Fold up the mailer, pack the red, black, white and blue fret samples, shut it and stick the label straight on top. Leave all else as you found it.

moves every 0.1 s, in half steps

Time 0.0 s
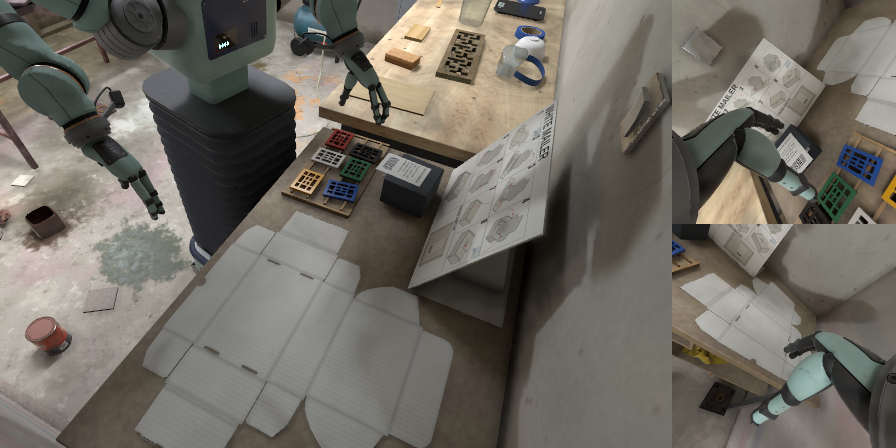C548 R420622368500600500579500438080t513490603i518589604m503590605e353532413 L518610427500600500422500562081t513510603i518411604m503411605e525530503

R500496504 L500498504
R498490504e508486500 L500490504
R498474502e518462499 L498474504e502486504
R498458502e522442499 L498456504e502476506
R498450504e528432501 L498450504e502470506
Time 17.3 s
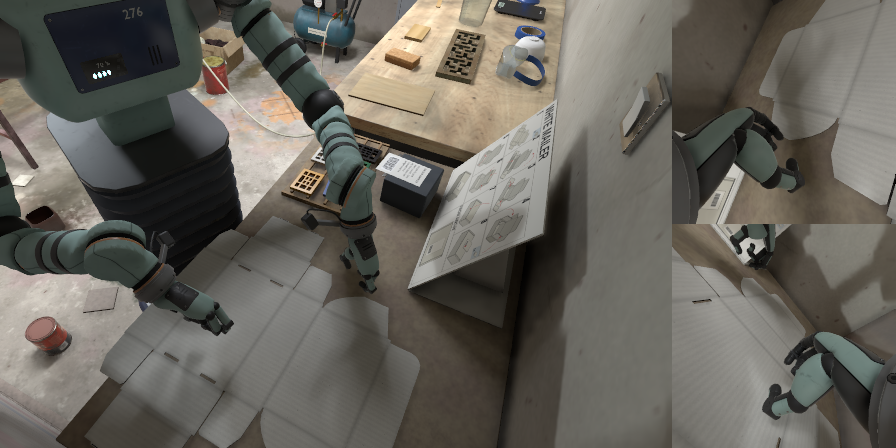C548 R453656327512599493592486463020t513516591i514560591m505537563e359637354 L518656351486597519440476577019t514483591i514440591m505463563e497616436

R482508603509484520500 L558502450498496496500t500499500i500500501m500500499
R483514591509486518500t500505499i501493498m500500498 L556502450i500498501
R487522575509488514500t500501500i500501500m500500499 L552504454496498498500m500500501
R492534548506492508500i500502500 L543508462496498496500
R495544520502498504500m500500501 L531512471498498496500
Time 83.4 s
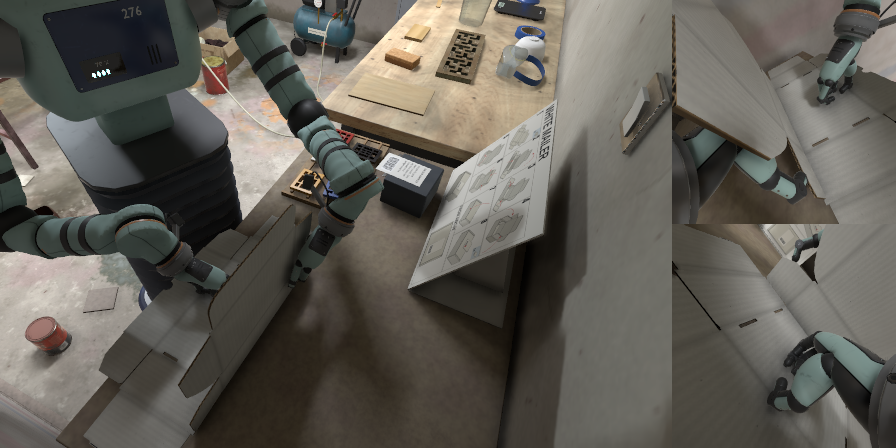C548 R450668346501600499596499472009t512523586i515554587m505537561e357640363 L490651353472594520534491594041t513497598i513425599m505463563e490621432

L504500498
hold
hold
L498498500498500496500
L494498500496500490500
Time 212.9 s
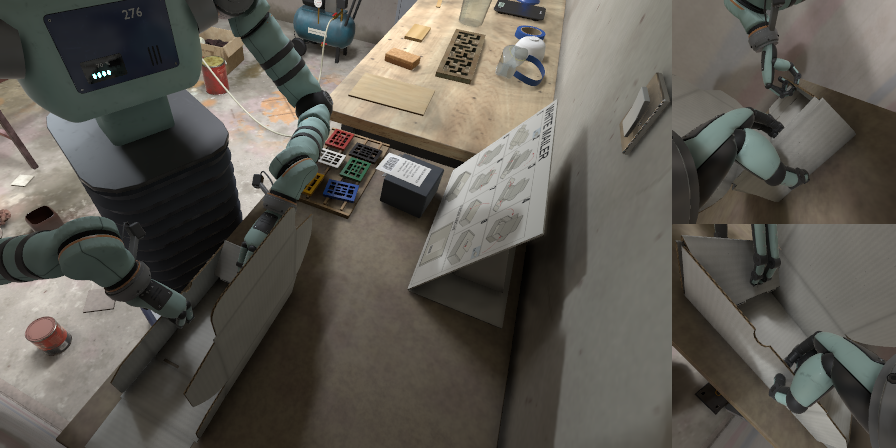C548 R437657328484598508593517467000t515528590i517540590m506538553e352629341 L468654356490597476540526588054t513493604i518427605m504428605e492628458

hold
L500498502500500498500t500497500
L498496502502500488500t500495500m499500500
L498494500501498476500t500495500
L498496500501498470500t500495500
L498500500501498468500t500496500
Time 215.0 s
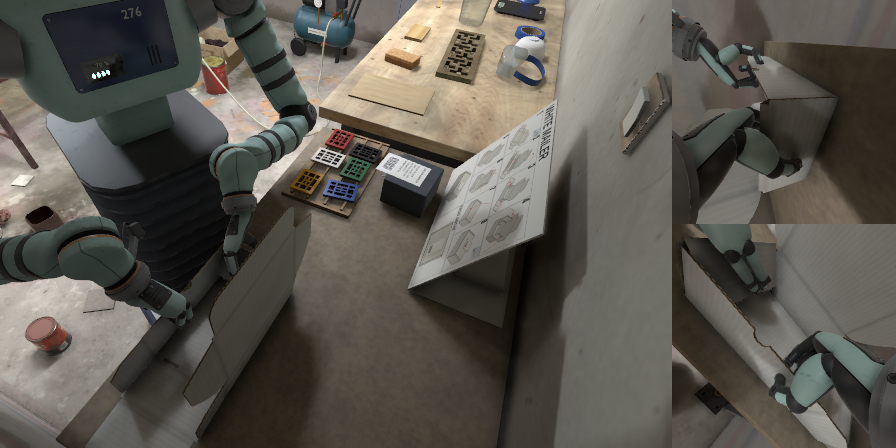C548 R436657328484598508593517467000t515528590i517540590m506538553e352629341 L469656356556579474542501591041t513477604i517422604m503426605e482634455

L504514504t500498500i501503501m501500500
Lt500498500
hold
Lt500498500i502503501m501500500
hold
Lt500497499i501508501m501503500
L504506504
hold
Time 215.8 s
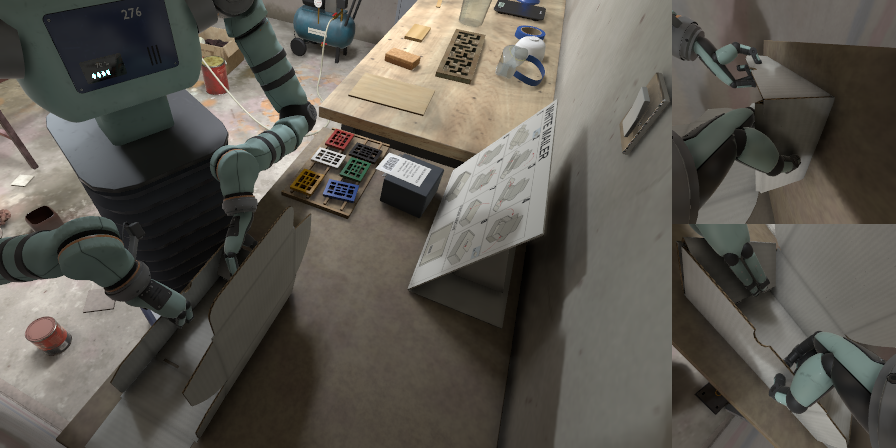C548 R436657328484598508593517467000t515528590i517540590m506538553e352629341 L469657356556579473542501591039t513474604i516419604m503424605e482634455

L504506504
Lm500503500
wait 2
L504504504t500499500i501504501m500502500
L504502504t501500500i501500500m501500500
Lt500501500i500499500m500499500
L504506502t500502500i500499500m500498500
L504508502t500503500i500499500m500498500
L502510502t500504500i500499500m500498500
L500512502t500515501i501497501m501492500
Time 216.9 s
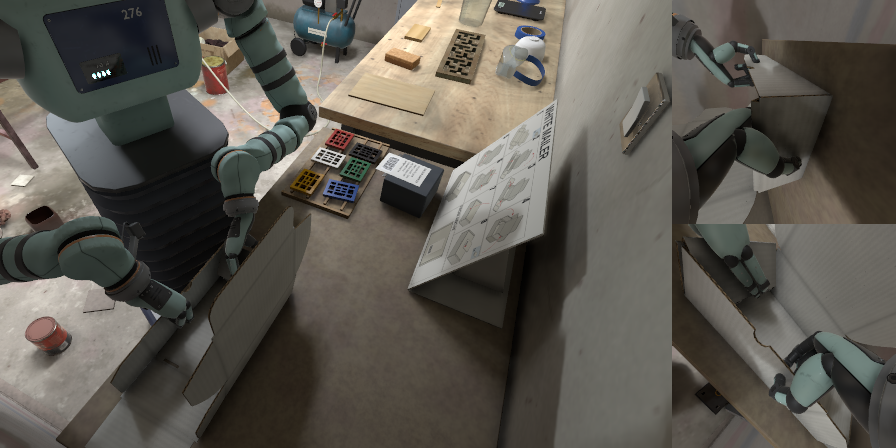C548 R436657328484598508593517467000t515528590i517540590m506538553e352629341 L469658357556579474542501591045t513476604i515415604m503421605e482634455

L500514500t499525501i502494500m501487500
L500512498i503496499m502488500
L498512496t500515499i503499499m501492500
L498512496m500501500
Rt501522485i504482486 L498514496i502500500m500506501
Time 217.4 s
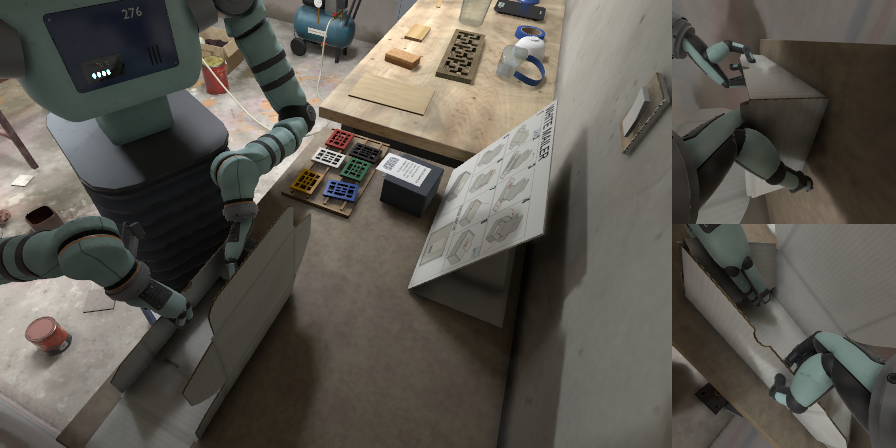C548 R436657328484598508593517467000t515528590i517540590m506538553e352629341 L469660356555579474541501591080t513501605i518411604m504406605e482634454

Lm500507500
L502510500500500496500m500506500
L502510500i499501500
Lt500496501i499503501
Lt500482501i499511503m500505501
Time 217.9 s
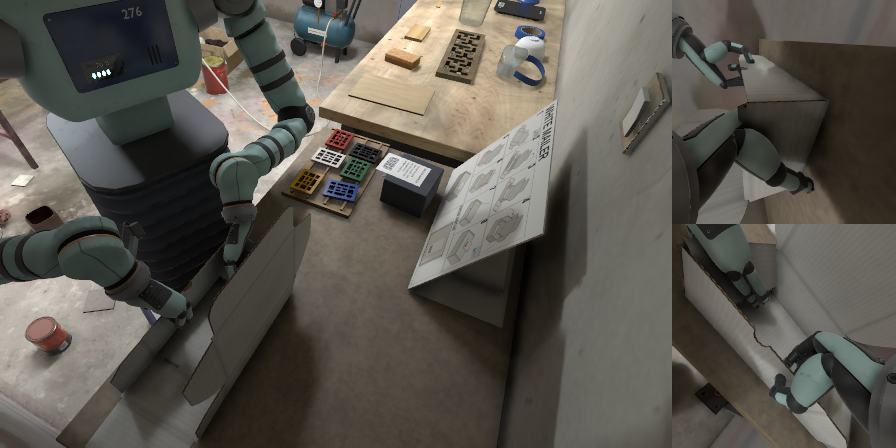C548 R436657328484598508593517467000t514528590i517540590m506538553e352629341 L468661355555580475541500591076t513502604i518414605m504415605e481634454

Lt501470499i499517503m500509501
Lt501468496i499521502m500511500
L502502502496502496500t502472494i499525501m500510500
L502492504492504498500t501482495i499524500m500507500
L504486504488508504500t503470486i499533491m500519496
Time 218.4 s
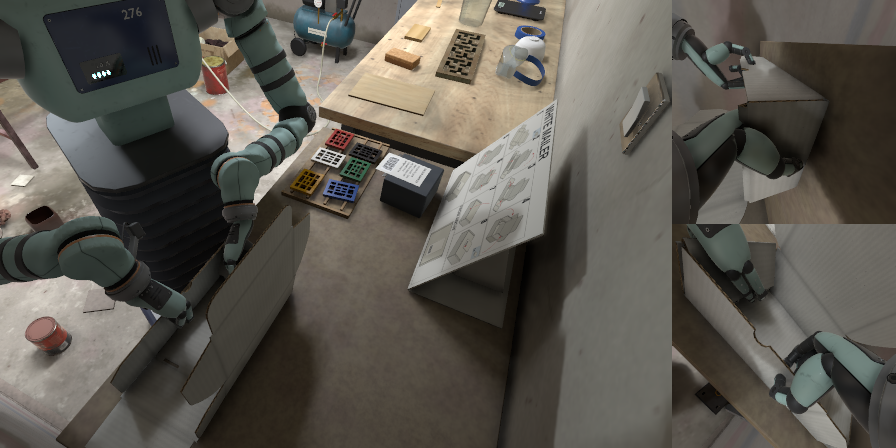C548 R436657328484598508593517467000t514528590i517540590m506538553e352629341 L468661355554580473543502590040t514479605i518427608m504426606e482634454

L504480506484514511500
L504480506483516517500t503468485m500515497
L504482506483516521500i499525493m500511498
L504482504483516523500
L502484504483516523500i499528493
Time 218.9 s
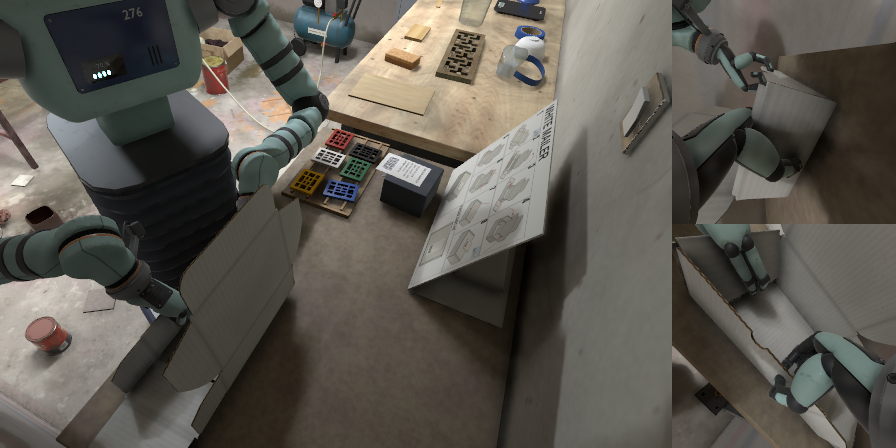C548 R437657328485599507593517467000t514528590i516540590m506538553e352629341 L469658355539582458551519584035t513479603i518430606m503432605e490629460

L500488504487512517500
L500492502492506508500t503464484i500531491m501512498
hold
L498496502
L498496502498502500500
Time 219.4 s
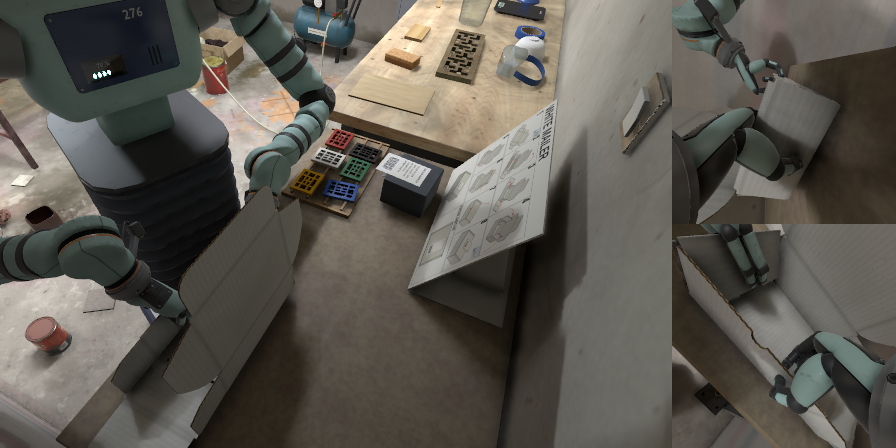C548 R437656328485599508593517467000t514528590i517540590m506538553e351629341 L469657355530582452553527580032t514478604i518433606m504435605e493627463

hold
hold
hold
L498496502500500500500
L498496502502500500500
L500494502504500500500
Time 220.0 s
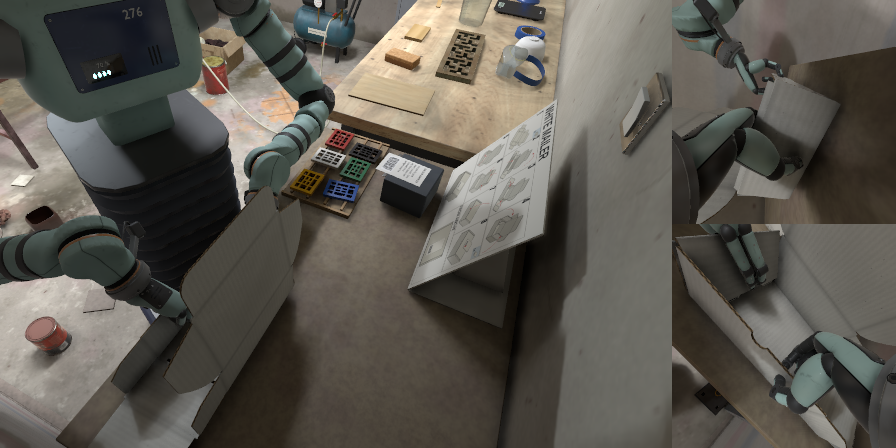C548 R437657328485599508593517467000t514528590i517540590m506538553e351629341 L469657356531582452553527580032t514478604i518433606m504435605e493627463

L500494502504498498500t501465484
hold
hold
R500498502500500500500
hold
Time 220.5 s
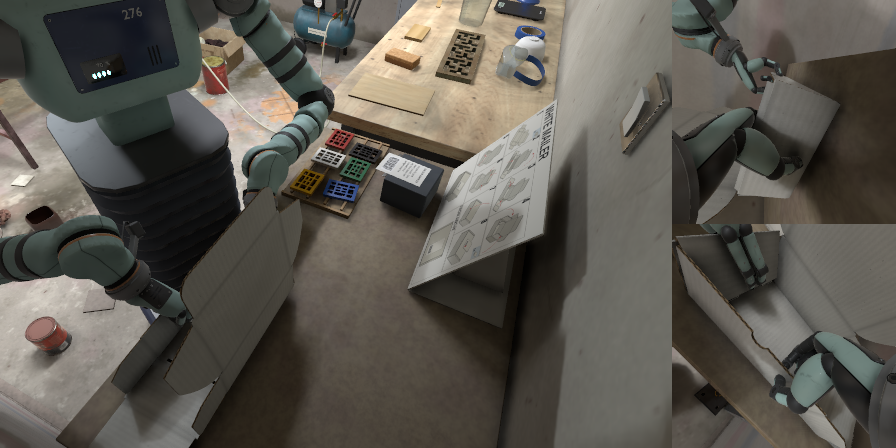C548 R437656328485599508593516467000t514528590i516540591m506538553e352629341 L469657356532583454552525581031t514478604i518433606m504435605e493628463

hold
L498496502
R498496502500500500500
hold
hold
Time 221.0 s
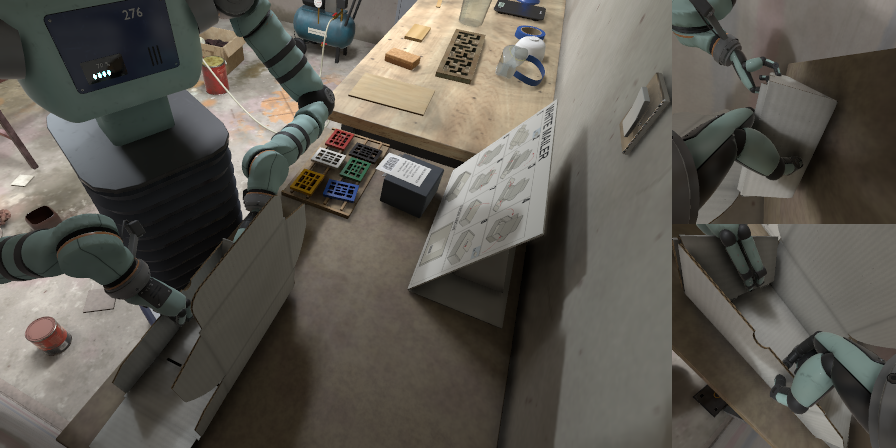C548 R437656328486599508593516467000t513528590i516540591m506538553e351629341 L469657356532583454552525582031t514478604i518433606m504435606e493628463

hold
Ri504483486 L498498502t500467485i499528492m500510497
Rt501511494i502491494 L498500500502500496500t499483495i499514498m500505499
Rt500499500i500499500 L498504500506496492500t500501500i500499500m500499500
Ri500501500 L496504500508494488500
Rt500498500 L496500500507494486500t500501500i500499500m500498500
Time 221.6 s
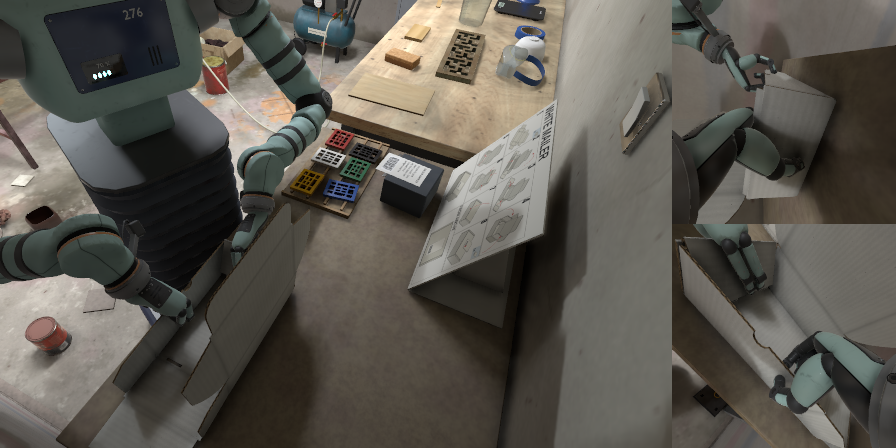C548 R437656328486599508593516467000t514527591i516541592m506538553e351629341 L469658355538583458551519584036t515481604i518430606m504434606e491629461

Rt500498499i500502500 L494498502506494488500t500501500i500499500m500498500
Rt500497499i500503501 L494496504504494488500t500502500i500498500m500497500
R500498502t500492500i498513500m500499504 L488494504501496486500t499512500i500493500m500492500
Rt500489501i498517500m500500505 L486494507501496486500t498514499i500492499m500494499
Rt500490502i498515500m500500505 L484494509500496488500t498510499i500493499m500497499
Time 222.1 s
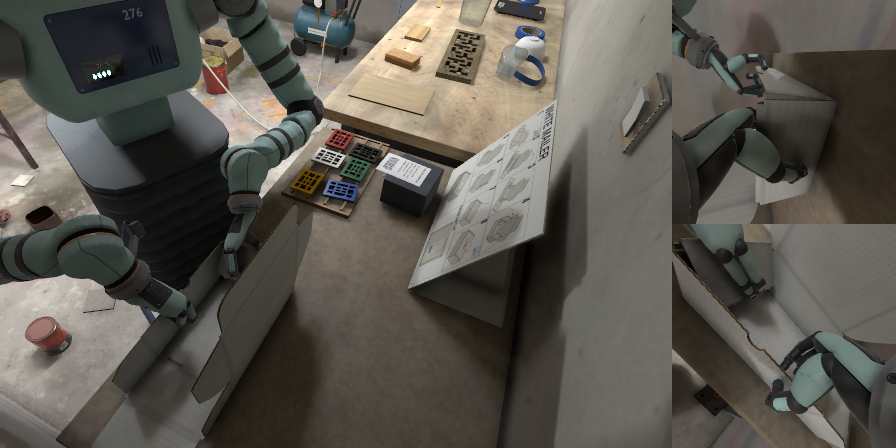C548 R437656328485599508593516467013t513519591i515552592m506537556e352629341 L467657356549579463549510587053t514490605i518422606m504427606e486632459

R498494502t500496500i499509500m500500505 L482494511500496488500t499503500m500501500
R498480502500498504500t500501499m500500504 L482496511498498490500
R496462502t500504499m500499503 L482496509498500492500i500501500
R502442500m500500502 Li500502500
R512428496498500498500 L496498504498500498500i500503501m500501500
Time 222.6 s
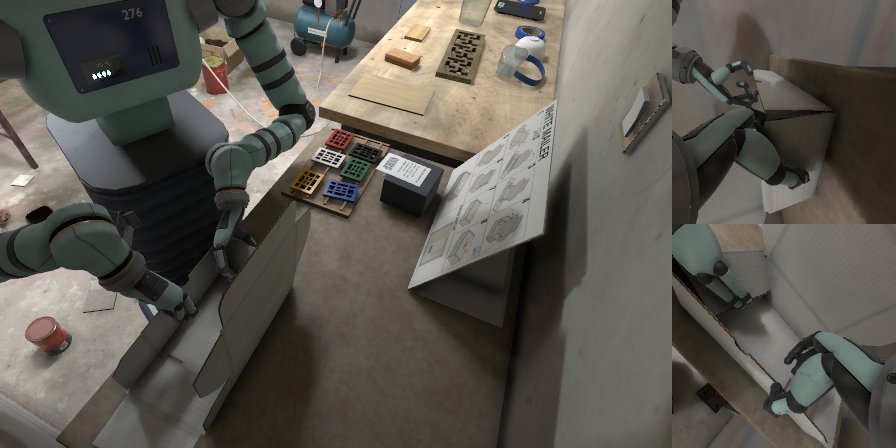C548 R437649328484598508593518468019t514517590i514561592m506536562e353626337 L464656358556574463548507587058t513493604i518419605m504427606e481635460

R536426489498500492500
R557432482496498488500 L500498502500500500500i500503501m499501500
R573434477495498486500e569476481
R579434475495498486500e574476487 Li500503500
R581436473493498484500 Lt500490499i500506500m500504499
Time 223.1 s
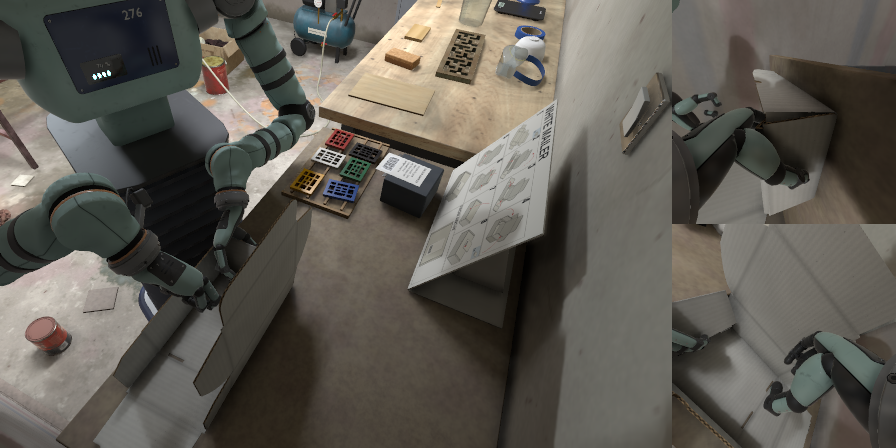C548 R451632323492600505594509468018t514518590i514561592m505537562e369619330 L464656358556574463548508588056t513493604i518421606m503428606e481635460

R581434473493500482500 Lt501477497i500514501m501508499
R581434475493500482500 Lt502469493i500520500m501511498
R581434473493498484500 Lt502480497i499514500m500505499
R581434473493498482500 Lt500493498i500509498m500506499
R579436473493500482500 Lt499497500i500508498m500506500
